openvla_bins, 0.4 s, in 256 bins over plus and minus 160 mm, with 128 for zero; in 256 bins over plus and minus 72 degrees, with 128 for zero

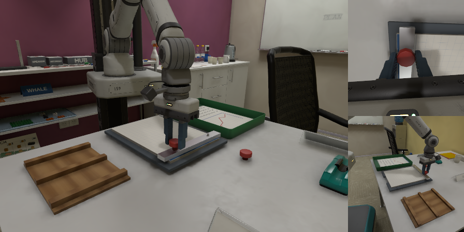R 3 67 598, -1 95 32, -77 -21 60, 33. Base. Camera 318, 1 -95 -32

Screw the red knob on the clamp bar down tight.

128 128 129 127 140 132 51 128 128 128
